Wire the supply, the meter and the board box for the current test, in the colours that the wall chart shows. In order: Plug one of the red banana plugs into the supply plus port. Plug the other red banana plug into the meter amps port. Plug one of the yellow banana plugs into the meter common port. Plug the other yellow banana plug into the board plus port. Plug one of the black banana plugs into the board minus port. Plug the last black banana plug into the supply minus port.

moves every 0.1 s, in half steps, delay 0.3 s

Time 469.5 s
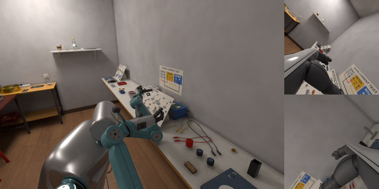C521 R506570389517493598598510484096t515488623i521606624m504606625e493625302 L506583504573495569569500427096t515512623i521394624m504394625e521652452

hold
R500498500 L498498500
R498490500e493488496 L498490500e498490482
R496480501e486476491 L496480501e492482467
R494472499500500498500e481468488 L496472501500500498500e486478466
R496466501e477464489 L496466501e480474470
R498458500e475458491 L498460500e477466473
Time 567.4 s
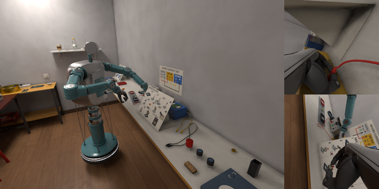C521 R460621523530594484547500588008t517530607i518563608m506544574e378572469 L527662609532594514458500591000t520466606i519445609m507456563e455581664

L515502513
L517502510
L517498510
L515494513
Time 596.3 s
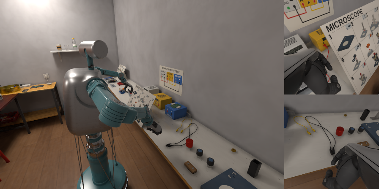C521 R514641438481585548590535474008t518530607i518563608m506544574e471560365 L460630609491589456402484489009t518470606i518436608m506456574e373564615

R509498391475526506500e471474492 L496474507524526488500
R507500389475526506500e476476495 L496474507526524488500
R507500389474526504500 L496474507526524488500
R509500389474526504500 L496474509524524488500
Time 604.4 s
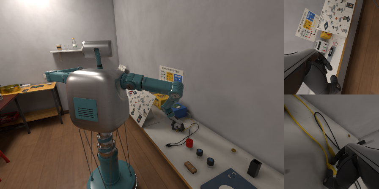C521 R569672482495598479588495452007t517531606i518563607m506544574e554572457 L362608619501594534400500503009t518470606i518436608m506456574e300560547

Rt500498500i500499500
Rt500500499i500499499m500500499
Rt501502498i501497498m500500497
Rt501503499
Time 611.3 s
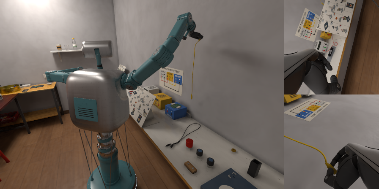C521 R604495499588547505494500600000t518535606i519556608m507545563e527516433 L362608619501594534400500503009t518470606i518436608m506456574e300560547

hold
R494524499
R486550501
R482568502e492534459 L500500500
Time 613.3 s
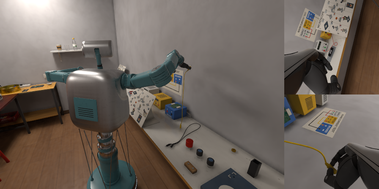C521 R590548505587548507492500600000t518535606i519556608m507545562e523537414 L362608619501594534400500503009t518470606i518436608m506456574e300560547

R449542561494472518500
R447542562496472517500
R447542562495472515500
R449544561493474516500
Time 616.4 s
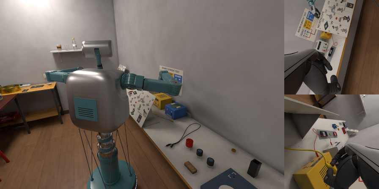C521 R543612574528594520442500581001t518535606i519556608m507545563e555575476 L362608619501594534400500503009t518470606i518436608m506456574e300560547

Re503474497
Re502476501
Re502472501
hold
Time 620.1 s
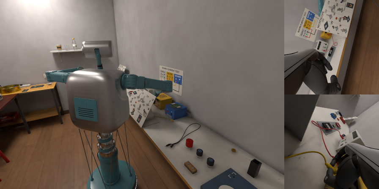C521 R528660595511598514462492592001t518535606i519556608m507545563e547581504 L362608619501594534400500503009t518470606i518436608m506456574e300560547

hold
hold
R504502501500496500500
R507502504500494500500
R508502506
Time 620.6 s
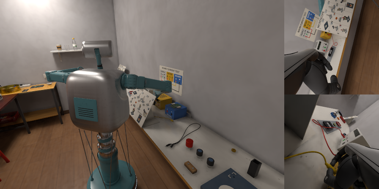C521 R528662595510599513463491592001t518535606i519556608m507545563e546582506 L362608619501594534400500503009t518470606i518436608m506456574e300560547

R505502505
R505504505
R503504505
R503504505
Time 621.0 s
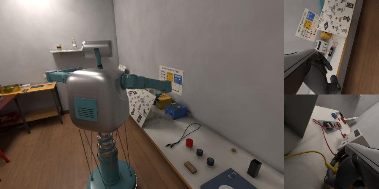C521 R529662596509599514460491591001t518535606i519556608m507545563e546582506 L362608619501594534400500503009t518470606i518436608m506456574e300560547

R505502505
R507500503
R509498502
hold
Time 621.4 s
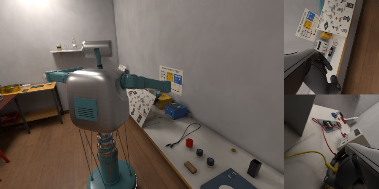C521 R530663597509599514460491591001t518535606i519556608m507545563e545583507 L362608619501594534400500503009t518470606i518436608m506456574e300560547

Rt501505498
Rt500506498i501494497
Rt500507497i501493496
Rt500508497
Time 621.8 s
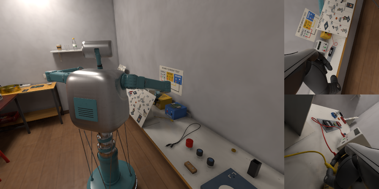C521 R530663598509599513460491591001t518534606i519556608m507545563e545583508 L362608619501594534400500503009t518470606i518436608m506456574e300560547

R506498501503500493500t500509496i501491495m500500499
R506496501508500482500i502491495
R506494501512500474500
R506494501515500470500i502491494
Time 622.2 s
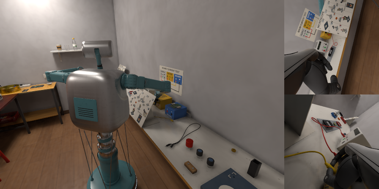C521 R530663598509599513460491591001t518535606i519556608m507545563e545583508 L362608619501594534400500503009t518470606i518436608m506456574e300560547

R507494503512500474500
R509496504
R509498502501502498500
hold
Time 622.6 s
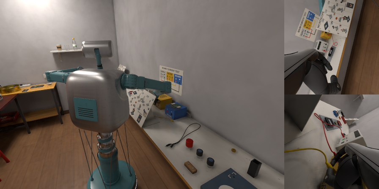C521 R531662598525595520458492590001t519535607i519556608m507545562e546585505 L362608619501594534400500503009t518470606i518436608m506456574e300560547

hold
Rt500511494i502489493m500500501
Rt501516490i504484489
R511498504t501518489i504483488
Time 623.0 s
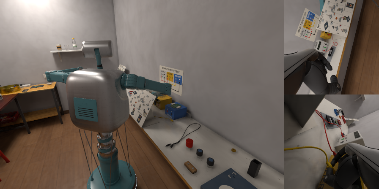C521 R532662598530593523458491590001t519535607i518556608m507545562e545586504 L362608619501594534400500503009t518470606i518436608m506456574e300560547

R517496504t501519489i504482487
R522496505
R524496505m500500499
R521494503
R523494503
hold
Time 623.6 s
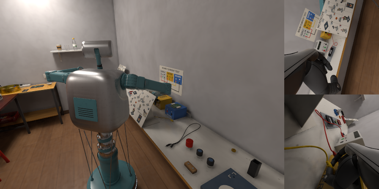C521 R532662599529593523458491590000t520536607i519556608m507545563e545586504 L362608619501594534400500503009t518470606i518436608m506456574e300560547

R521496503
R521498503
R521500503
R522500505
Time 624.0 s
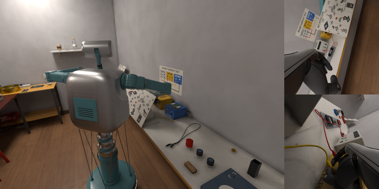C521 R533662599529593523457491590000t521536606i519557608m507545562e546585505 L362608619501594534400500503009t518470606i518436608m506456574e300560547

R518500506
R515498505
R515496505
hold
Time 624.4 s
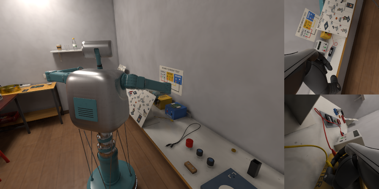C521 R534662599529593523458491590000t521536606i519556608m507545562e545585505 L362608619501594534400500503009t518470606i518436608m506456574e300560547

R515494503
R511496502t498517489
R504498501
R500498498
R498500499
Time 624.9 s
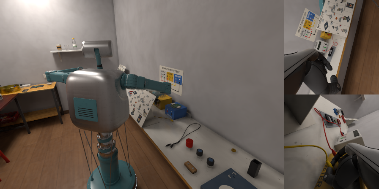C521 R534662599529593523458491590000t521536606i519557608m507545562e545585505 L362608619501594534400500503009t518470606i518436608m506456574e300560547

R498500499
hold
Rt499516491i504483488
Rt498512493i503486490
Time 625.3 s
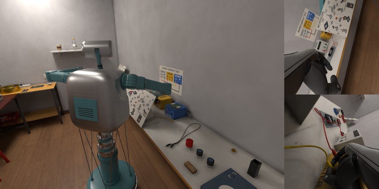C521 R534662599530593523458491590000t520536607i519557609m507545562e546586504 L362608619501594534400500503009t518470606i518436608m506456574e300560547

Rt498508496i502489493
R500496500t499504498i501494497
R500492498t501500500i500499500
R498478499500500502500t501500500i500501500
R494460499t501499500i500502500
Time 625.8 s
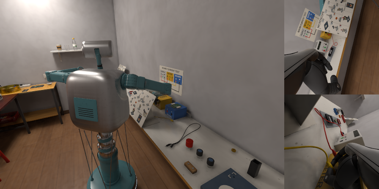C521 R533662599530593523458491590000t518536607i518557609m507545562e545586504 L362608619501594534400500503009t518470606i518436608m506456574e300560547

R482442502496500507500t500497500i500505500m500499502
R467430510492500516500t499495499i499507499m500499506
R463434511491498521500t499496500i499505499
R469448509492498518500t499498500m500500506
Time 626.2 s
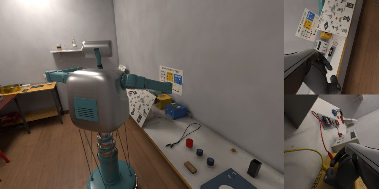C521 R532656598529593523458491591002t519535607i518558609m507545562e547584503 L362608619501594534400500503009t518470606i518436608m506456574e300560547

R481466507495500512500m500500506
R490484502497500505500m500500505
Rm500500504
hold
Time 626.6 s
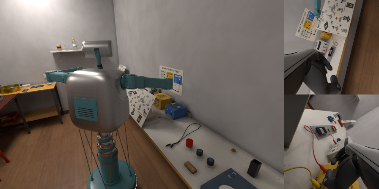C521 R525644600516597517459491591008t518530607i518564608m507544569e548576505 L362608619501594534400500503009t518470606i518436608m506456574e300560547

R502500501
hold
hold
R512488489501498498500t500497500i500502500
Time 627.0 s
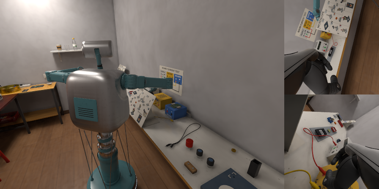C521 R524643600515597516459491591009t518530607i518564608m507544574e548575506 L362608619501594534400500503009t518470606i518436608m506456574e300560547

R526474479503494493500t499494500i499506499
R542458468505492488500
R550448459507490484500
R557442454506490482500i500501500
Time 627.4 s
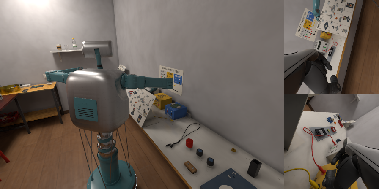C521 R525642600516597517459491591009t518530607i518564608m507544574e549575505 L362608619501594534400500503009t518470606i518436608m506456574e300560547

R559440453506490482500
R557442456507490484500
R552448459507490484500
R541458466505492486500
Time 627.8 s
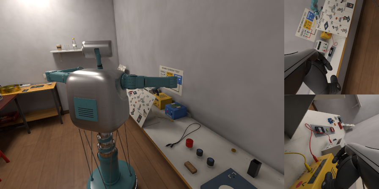C521 R537630591526594523451492587017t517524607i517570607m507544574e554569494 L362608619501594534400500503009t518470606i518436608m506456574e300560547

R529470477502494491500
R516486488
R505496497
hold
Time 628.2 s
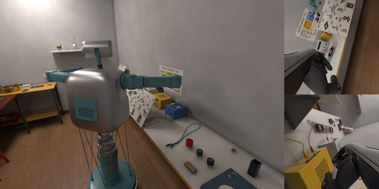C521 R547620583534590529445494583017t517524607i517570607m507544574e557565481 L362608619501594534400500503009t518470606i518436608m506456574e300560547

hold
B501501496
B503503487
B506507473
B509511460
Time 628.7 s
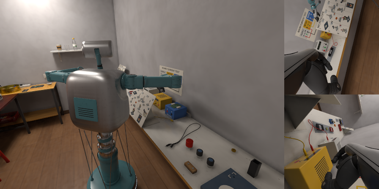C521 R549618582535589529444495583017t517524607i517570607m507544574e557564479 L362608619501594534400500503009t518470606i518436608m506456574e300560547

B511513448
B513515439
B515517432
B517518428
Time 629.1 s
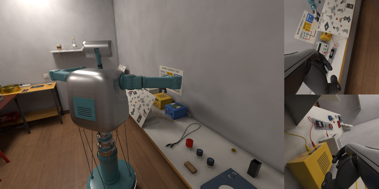C521 R555618575537589527450495587017t517524607i517570607m507544574e555564472 L371608626504594534401500511009t518470606i518436608m506456574e304560559

B517518427
B516518429
B515516433
B513514441
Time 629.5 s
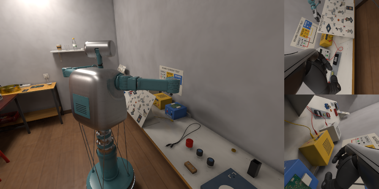C521 R567618554541589519469495595017t517524607i517570607m507544574e546564454 L397608641511594532405500531009t518470606i518436608m506456574e318560589

B511512451
B508510462
B505506475
B502503490
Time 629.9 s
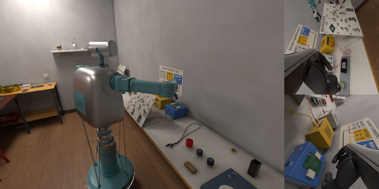C521 R575618532544589510489494599017t517524607i517570607m507544574e534564437 L427608651517594529413500550009t518470606i518436608m506456574e338560616

hold
hold
hold
hold
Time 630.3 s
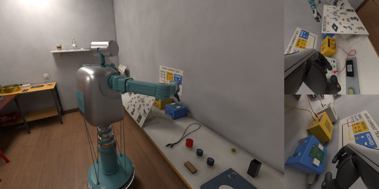C521 R577618522545589506497494600017t517524607i517570607m507544574e529564431 L439608654519594528417500556009t518470606i518436608m506456574e348560626

R494520499
R487542497
R479566497
R474580496
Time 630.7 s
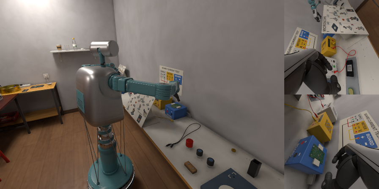C521 R577618522545589506497495600017t517524607i517570607m507544574e529564431 L439608654519594528417500556009t518470606i518436608m506456574e348560625

R472592494
R470594495
R470590495
R474584494
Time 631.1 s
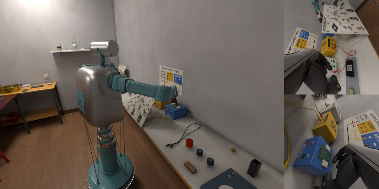C521 R573631522545589506497495600017t517524607i517570607m507544574e528568431 L439608654519594528417500556009t518470606i518436608m506456574e348560625

R480566494
R485546497
R492524500
hold
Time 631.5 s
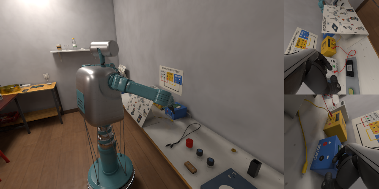C521 R567650521545589506497495600017t517524607i517570607m507544574e528575433 L439608654519594528417500556009t518470606i518436608m506456574e348560625

hold
hold
R503516497498500492500t499494500i499505500
R507534494496498484500t499493500i499507500
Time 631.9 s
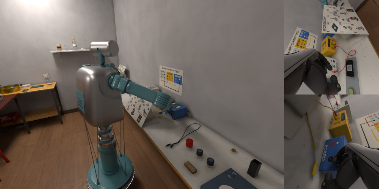C521 R565656521545589506497494600017t517524607i517570607m507544574e527579433 L439608654519594528417500556009t518470606i518436608m506456574e348560625

R506546492495498481500
R506546492497500480500
R507542494498500484500
R506536499498500490500
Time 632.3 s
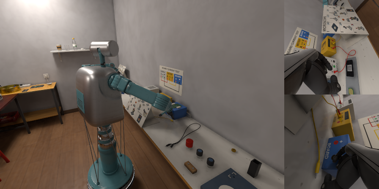C521 R566661520551586505496497600025t516519607i516575607m507544574e526582434 L439608654519594528417500556009t518470606i518436608m506456574e348560625

R504530501
R502524500
R494514491
R484504485
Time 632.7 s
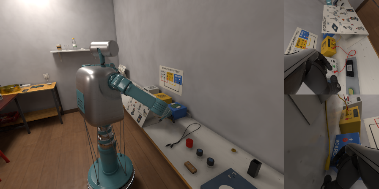C521 R568669519559581504495499600028t516518607i516577607m507544574e523590435 L439608654519594528417500556009t518470606i518436608m506456574e348560625

R480502478
R480500478
R480500478
R481500482
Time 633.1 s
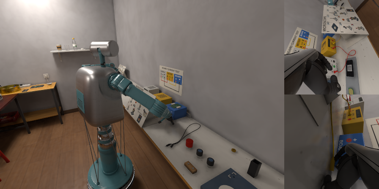C521 R566671517559581504495499600028t516518607i516577607m507544574e522593434 L439608654519594528417500556009t518470606i518436608m506456574e348560625

R489500488
R495500497
hold
hold
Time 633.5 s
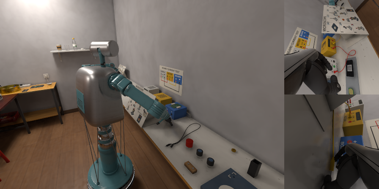C521 R562671512559581504495499600028t516518607i516577607m507544574e520592429 L439608654519594528417500556009t518470606i518436608m506456574e348560625

hold
hold
R503500503503512505500t501505500i501495500e506498507
R506498507505524513500t501511500i501490501
R506498507506528517500t500503499i500498499
